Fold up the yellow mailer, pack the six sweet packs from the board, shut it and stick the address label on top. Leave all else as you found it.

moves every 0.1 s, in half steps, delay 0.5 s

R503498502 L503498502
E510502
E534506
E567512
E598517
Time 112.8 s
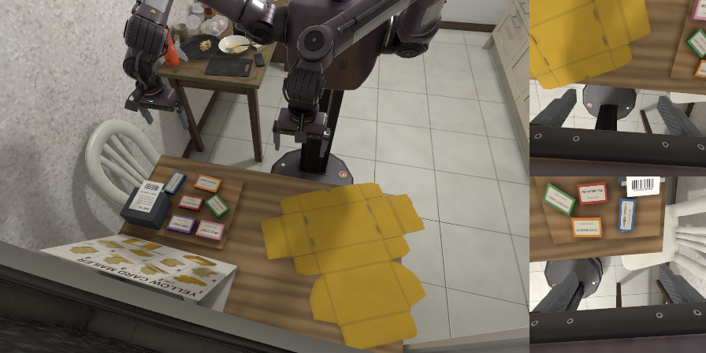C558 R420661403500600500403500524110e435584475 L519655367500600500403500524110e587564409

E618520
E621521
E606518
E577513
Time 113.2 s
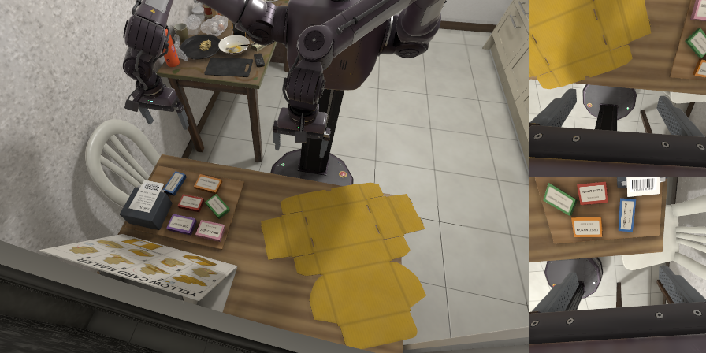C558 R420662403500600500403500524110e435584475 L519655367500600500403500524110e587564409

hold
hold
hold
hold
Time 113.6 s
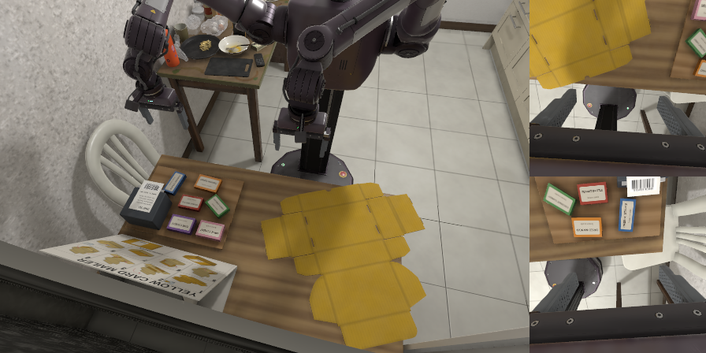C558 R420662402500600500403500523110e435584475 L519655367500600500403500524110e587564409

hold
hold
hold
R502496501 L502498501
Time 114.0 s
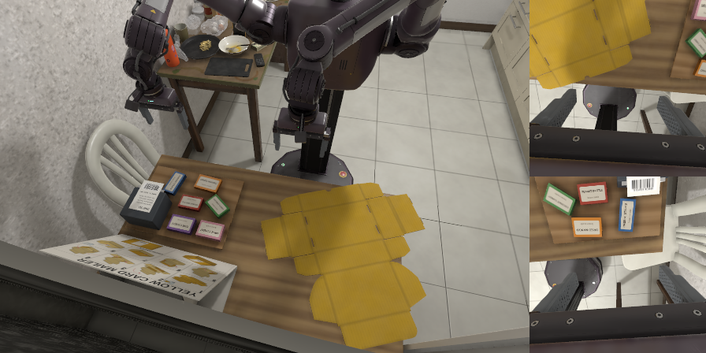C558 R420661403500600500403500523110e435584475 L519655367500600500403500524110e587564409

R502488501e501490494 L502490501e495494497
R503476503e501478494 L502476501e495480497
R503464503e501466494 L503464503e495468497
R503456503e501458494 L505456503e496462499
R503446503e502452493 L505448503e494458501
R502446501e504452493 L502446501e494458501
R502452501e502456493 L502452501e494460499
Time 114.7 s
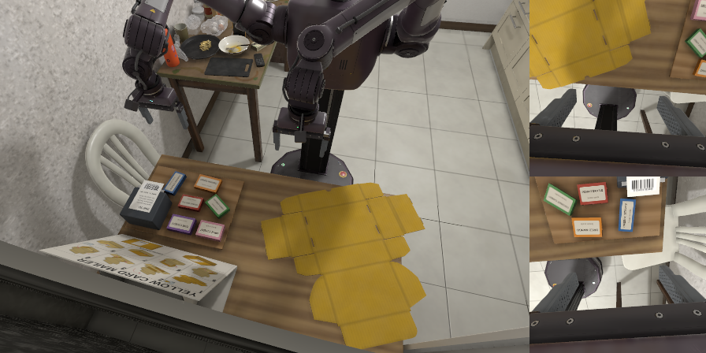C558 R420661402500600500403500523110e435583475 L519654367500600500403500524110e587564409

R502458501e501458494 L502460501e493462498
R502458501e501458494 L502460501e493462498
R503456503e501458494 L502458501e493462498
R505456503e501458494 L505458503e496462499
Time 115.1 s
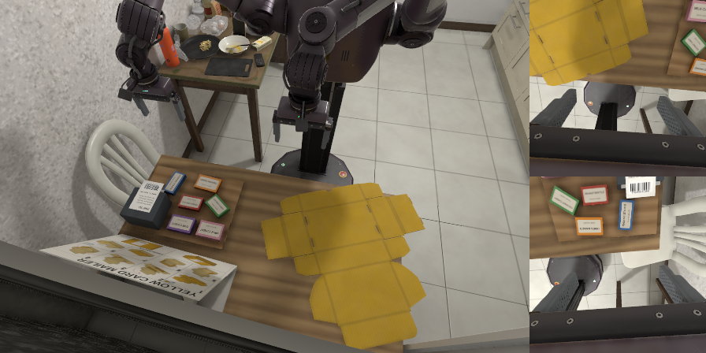C558 R420651403500600500403500523110e435574475 L519645367500600500403500524110e587555410

R505456503e501458494 L505458503e496462499
R504458501e501458494 L504458501e493462498
R502456501e501456494 L502456501e493462498
R502456501e501458494 L503458503e493462498
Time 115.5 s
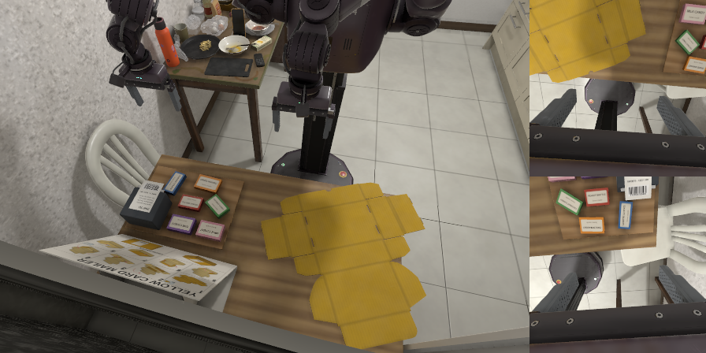C558 R419641402500600500403500523110e435565475 L519635367500600500403500524110e587545410

R503458503e501458494 L503460503e493464498
R503460503e501460494 L502460501e493464498
R503460503e501460494 L502460501e493464498
R502464501e498462492 L505464503e495466495
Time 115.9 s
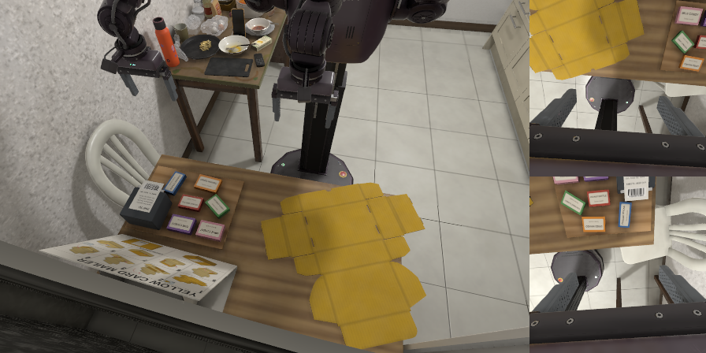C558 R420632403500600500403500524110e435555475 L519626367500600500403500523110e587536410

R504474501e496468493 L505476503e494472491
R505488503e499482494 L502488501e492486494
R503496503e501496494 L502496501
hold
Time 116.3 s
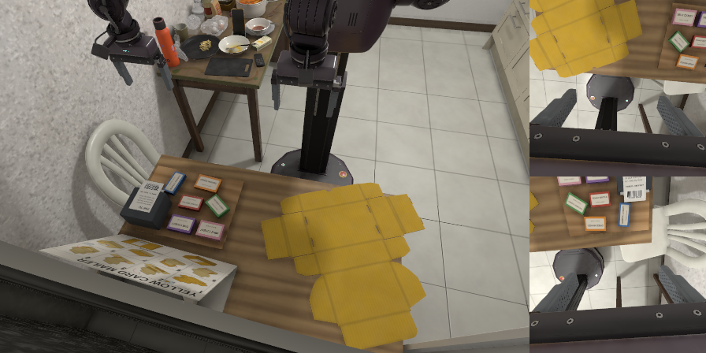C558 R420623403500600500403500523110e435546475 L519617367500600500403500524110e587527410

hold
hold
hold
B502499506
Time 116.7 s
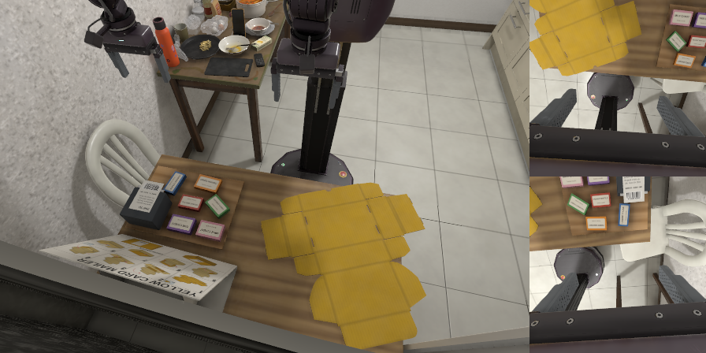C558 R420618403500600500403500524110e435540475 L519611367500600500403500524110e587521409

B507496518
B513492534
B519489548
B524487559
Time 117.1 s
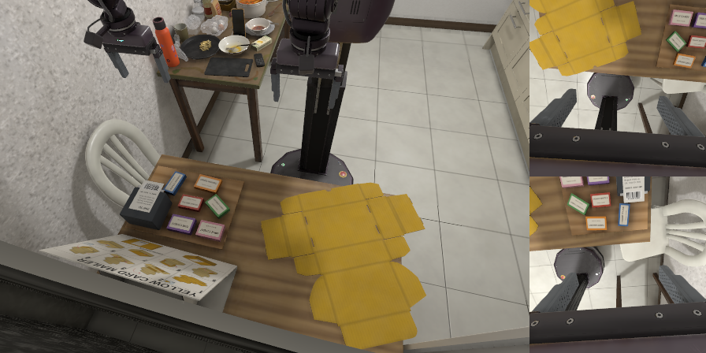C558 R420618403500600500403500523110e435540475 L519611367500600500403500524110e587521409

B526486566
B527485569
B526486566
B523487559
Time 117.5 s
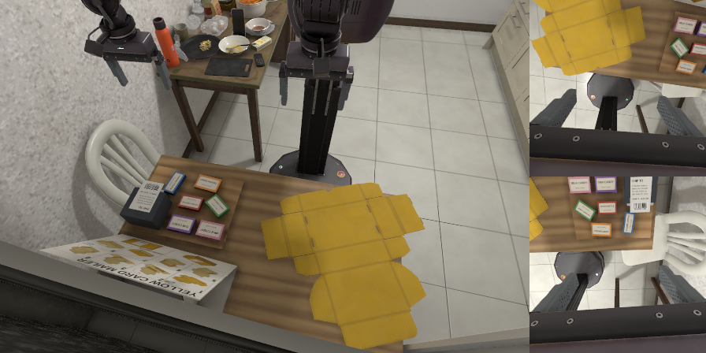C558 R423617390500600500401500516110e433540466 L524611362500600500401500516110e588521409

B519490549
B514492536
B508496520
hold
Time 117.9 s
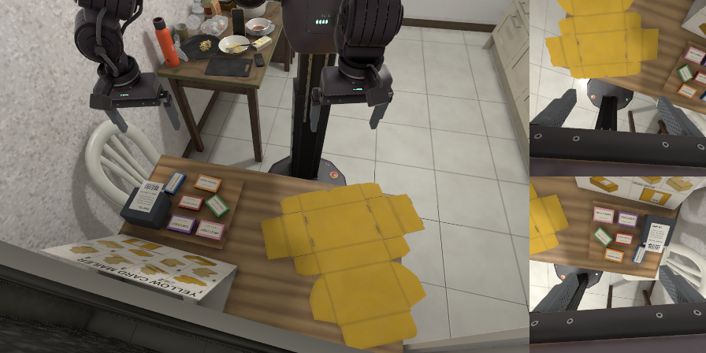C558 R434618353500600501400500496110e430540433 L540612346500600500400500496110e593521406

hold
hold
hold
hold
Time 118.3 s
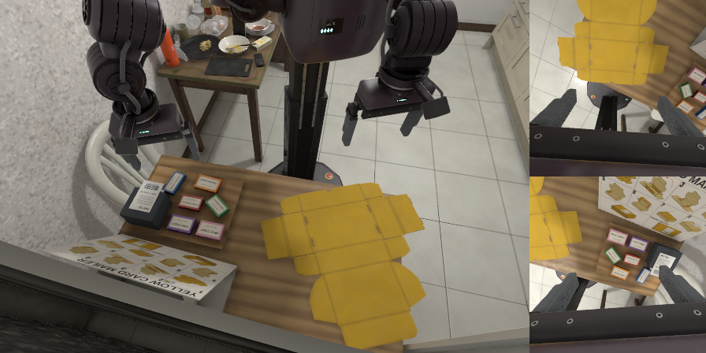C558 R448618331500600501402500482110e432540405 L553611339500600500402500482110e598521406

hold
hold
hold
hold
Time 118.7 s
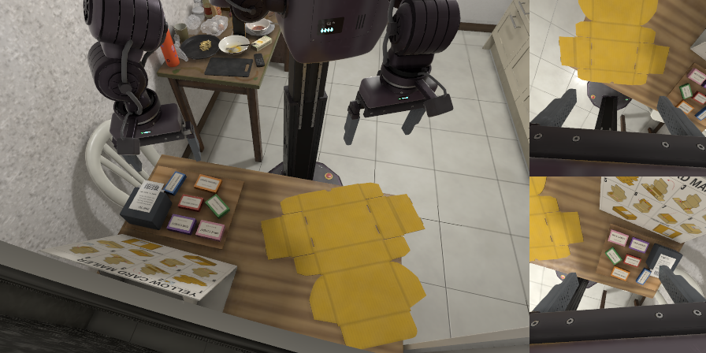C558 R447617333500600500402500482110e432540405 L552611340500600500402500482110e598521406

hold
L501500504
L497506504501498504500
L489514506503494509500
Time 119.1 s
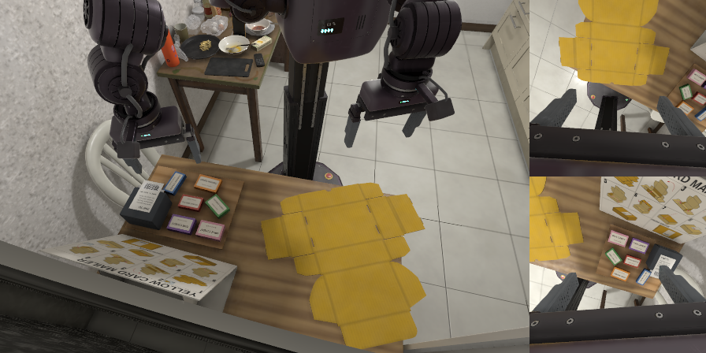C558 R448618331500600500402500482110e432540405 L553612339500600500402500482110e598521405

L482522511504492511500
L475526516505488515500
L470530519507484519500
L464530522510482522500e544542459
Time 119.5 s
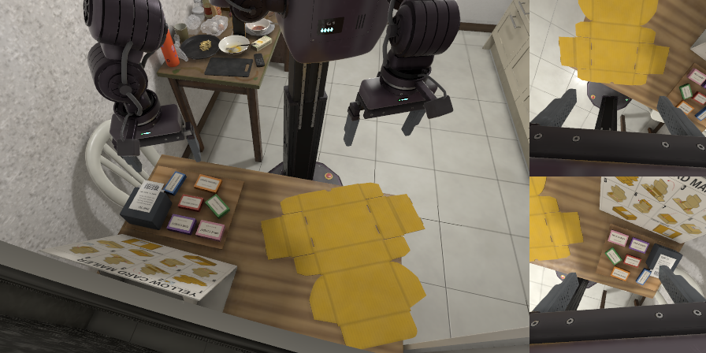C558 R447618332500600500402500482110e432540405 L552611339500600500402500482110e598521405

L459530523512476526500e550552456
L458528521513472529500e558558460
L458522521515468531500e562566462
L458516517516462533500e565574465
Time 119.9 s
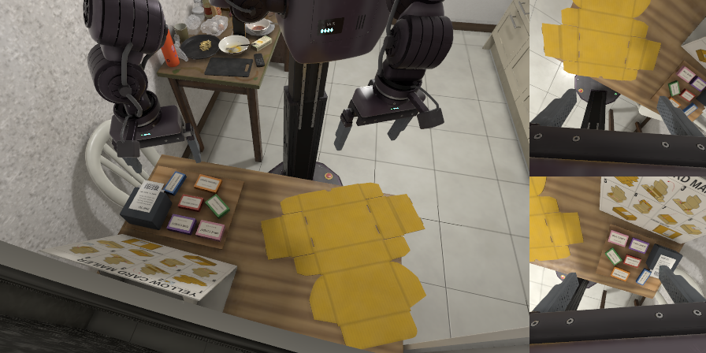C558 R447618332500600500402500482110e432540405 L546618342488599504404489473110e605525400

L463510512520456534500e568582471
L473504505522452534500e569590480
L482498497524448535500e573594491
L496496489527444533500e571596500
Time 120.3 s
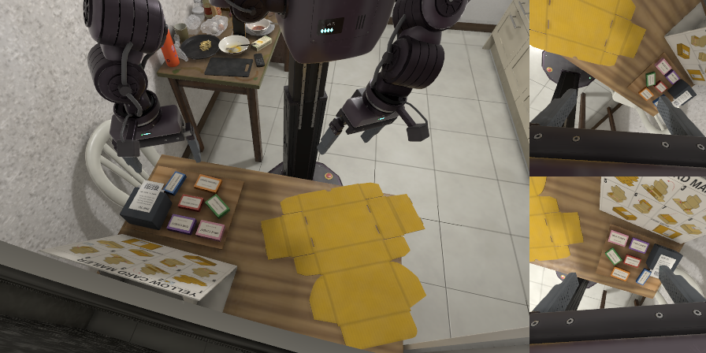C558 R447618332500600500402500482110e432540405 L538623345469595509414476455110e614534393

L510496479529442532500e565598510
L523500472531440532500e563596521
L538504466531438530500e559592533
L553508463530438526500e554590538
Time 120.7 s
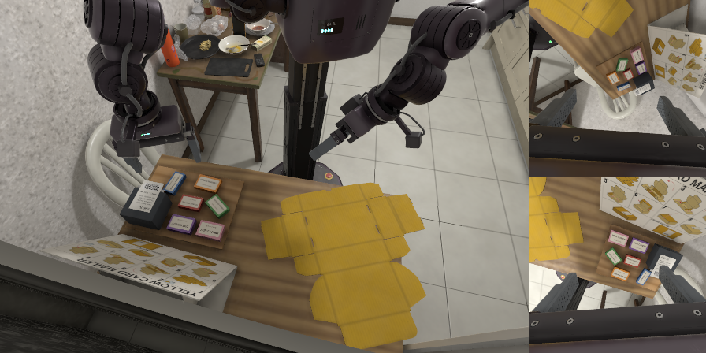C558 R447618332500600500402500482110e432540405 L530625346440580506448467421110e634556388

L565514463531438522500e548582547
L575520467531440520500e544570552
L581524470529444519500e539560556
L584528472525446517500e535548557
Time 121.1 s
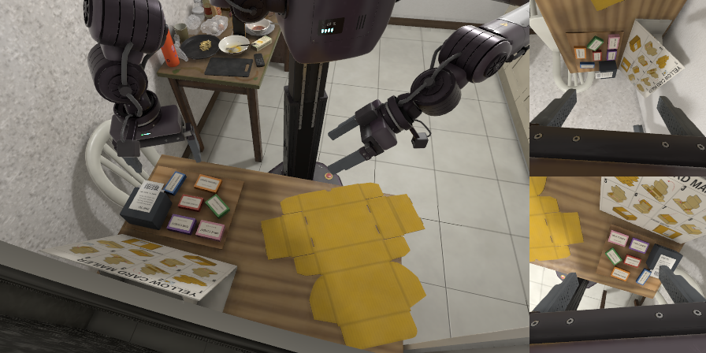C558 R448618332500600500402500482110e432540405 L534626340424564491497482402110e649577393

L583530480522450512500e529538554
L580530486521454510500e524530549
L575528491517460507500e519522544
L566524495515466507500e515518539
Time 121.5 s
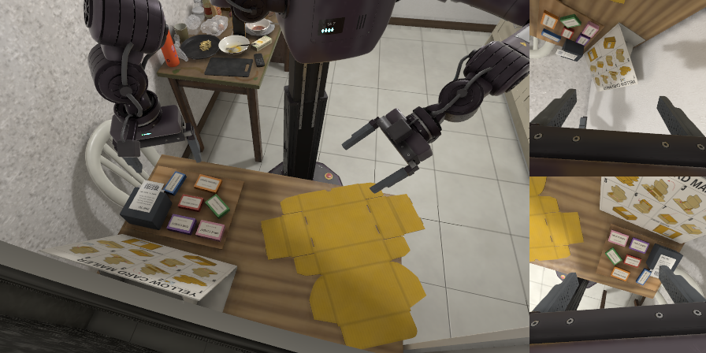C558 R448618332500600500402500482110e432540405 L548629332423557471538504407110e657590401

L555520498511472504500e511514530
L543516499508480503500
L528508503506486503500
L516504503
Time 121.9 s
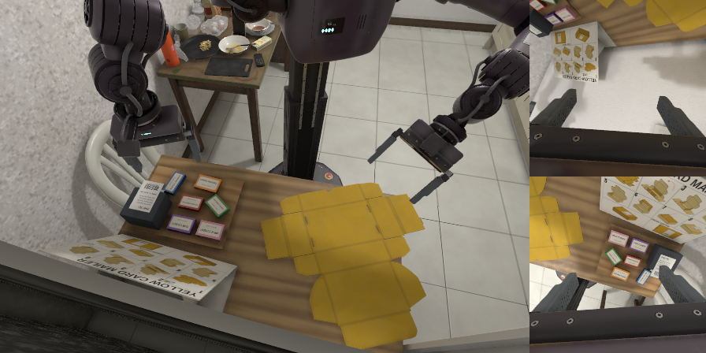C558 R448618332500600500402500482110e432540405 L566636327432557454567524430110e664599414

hold
hold
hold
hold
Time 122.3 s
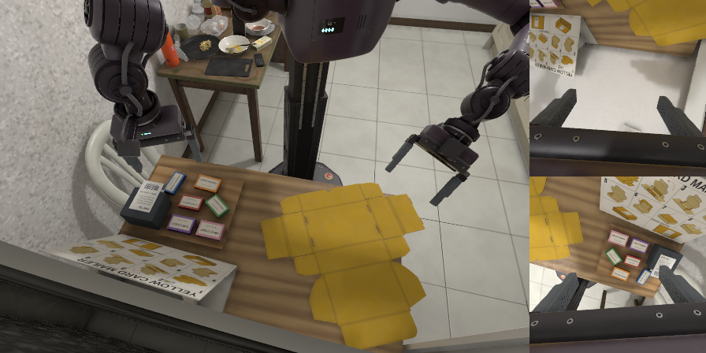C558 R448618332500600500402500482110e432540405 L577640327439558446578531446110e667601422

L501498504
L503498507
hold
L501498504
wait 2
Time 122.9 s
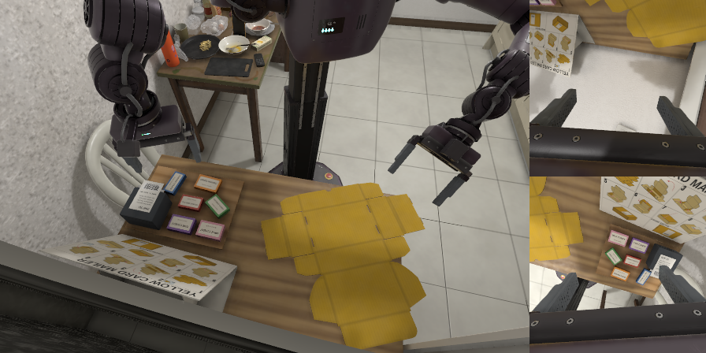C558 R448618332500600500402500482110e432540405 L578641327440559446579532447110e668601423

hold
L498498500502496502500
L491496496503492507500
L483494491504486513500e488524490
L476494486507480519500e484536489
L471492481509474528500e478542488
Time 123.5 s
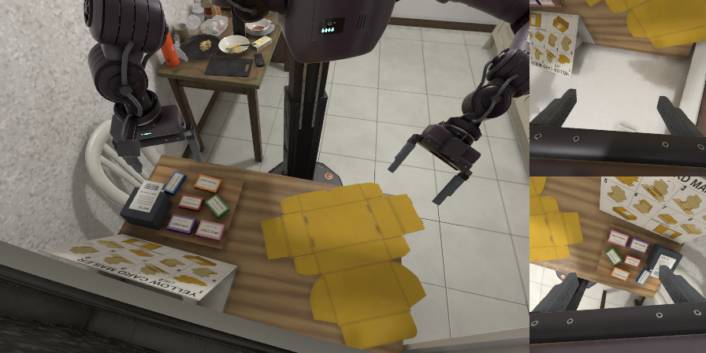C558 R448618332500600500402500482110e432540405 L578641327440559446579532447110e668601423

L468490476512466535500e475548490
L468490472515460541500e469556492
L475490471520454550500e464564498
L485492471524446557500e459570505
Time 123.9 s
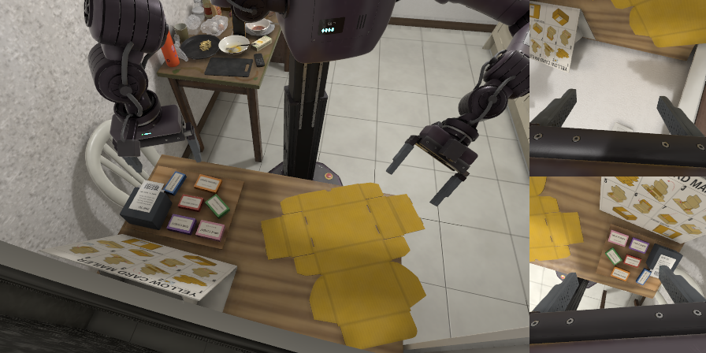C558 R448618332500600500402500482110e432540405 L576640326440557443580537453110e667603422

L497498471527440564500e451576512
L513506472532434571500e445578523
L534522478538430574500e439578532
L551538487539426576500e436576541
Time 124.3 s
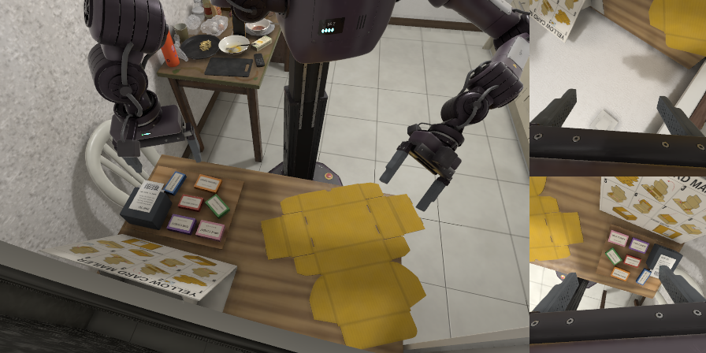C558 R448618332500600500402500482110e432540405 L569638320442548434576561477110e661614420

L565556499541422576500e432572549
L577572514544418575500e427564554
L582586531544418573500e424556560
L585594548545418567500e424546562
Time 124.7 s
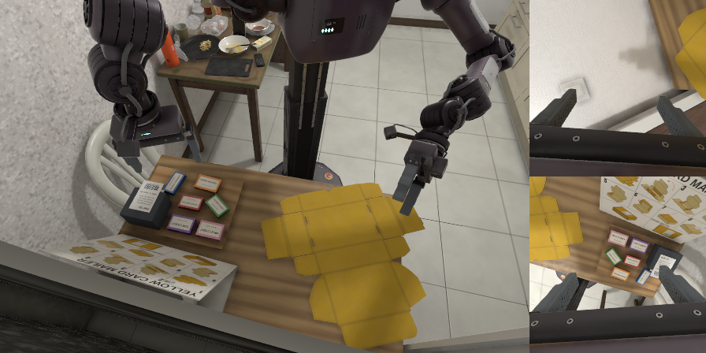C558 R447618332500600500402500482110e432540405 L568638313455539419538590522110e651630424

L582598563544420561500e424536560
L576598576542424552500e428528560
L566594585539432543500
L555584589536440537500
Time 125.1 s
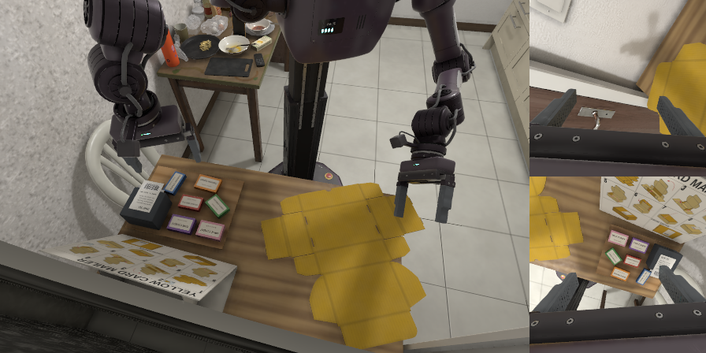C558 R447618332500600500402500482110e432540405 L583653313484550415453572551110e633648439

L544572585531448530500
L533558575526456523500
L524542559519468518500
L515526541512480510500
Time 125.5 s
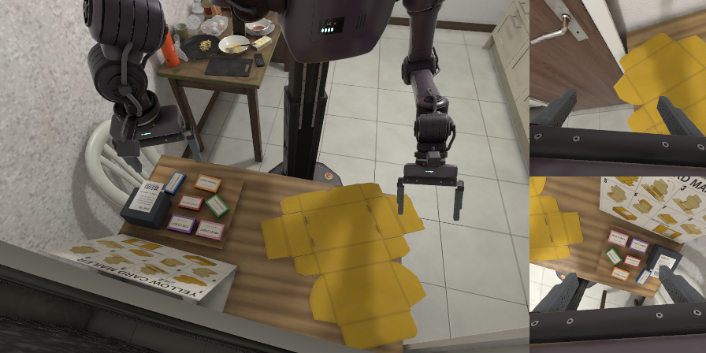C558 R447618332500600500402500482110e432540405 L599672325502570429409531528110e620654450

L506512521507490505500
hold
hold
hold
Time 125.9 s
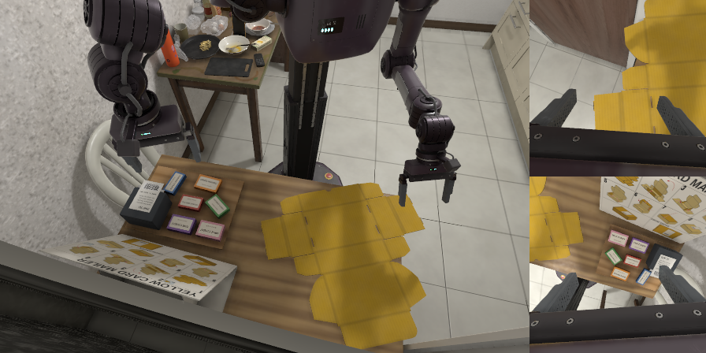C558 R447618332500600500402500482110e432540405 L608689343507587451400504493110e608655460

L502498502
hold
R502502502
R500508500498496500500
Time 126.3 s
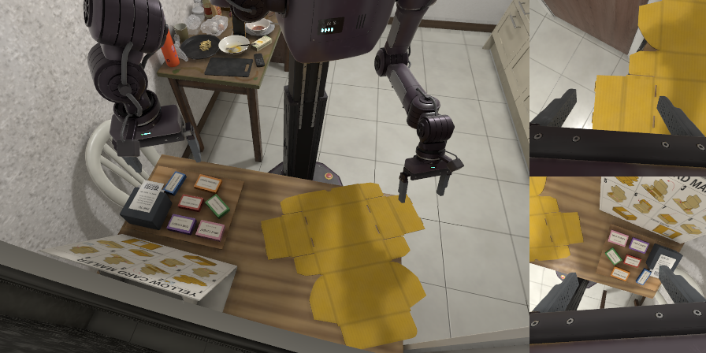C558 R447618332500600500402500482110e432540405 L610693349507590457402499483110e605655463

R499516496496492497500
R497522493493490495500
R495530491491490496500
R496536487491488496500e478536500
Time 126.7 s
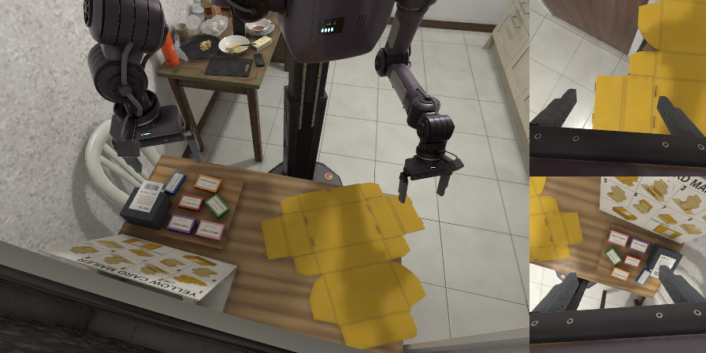C558 R447618332500600500402500482110e432540404 L610693349507590457401500483110e605655462

R499540484489484494500e476544500
R501548482485482493500e475548506
R503554480483482493500e474552508
R508556479481482493500e474558510
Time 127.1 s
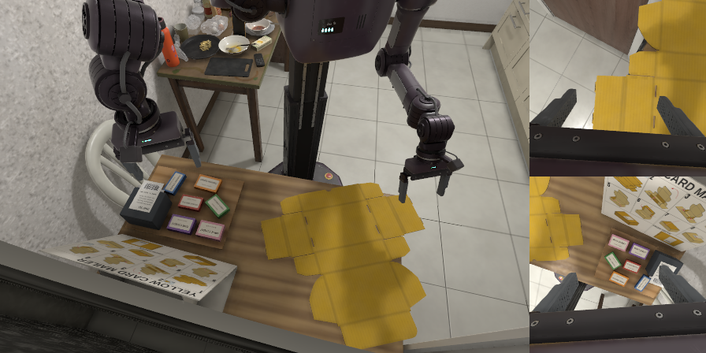C558 R447622330503600497403502476110e430543405 L610693349507590457401500483110e605655462

R512562478479482494500e474568512
R517564475475482493500e475576516
R521564473473484493500e478582519
R527562474473486493500e485584518
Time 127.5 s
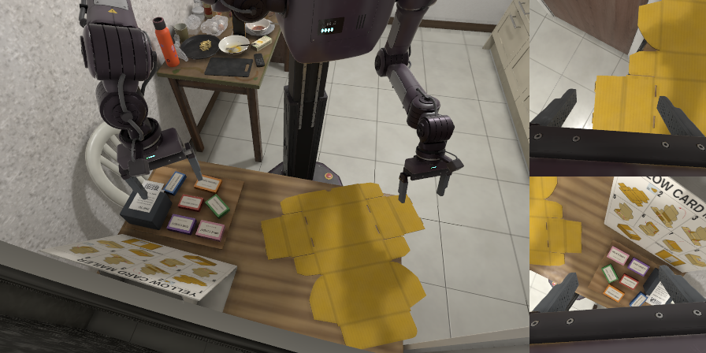C558 R446634325509599486407504463110e423555407 L610693349507590457401500483110e605655462

R533562475472490495500e490588521
R537560474470492497500e497594520
R541556475470496497500e501594527
R542554479472498497500e509598528
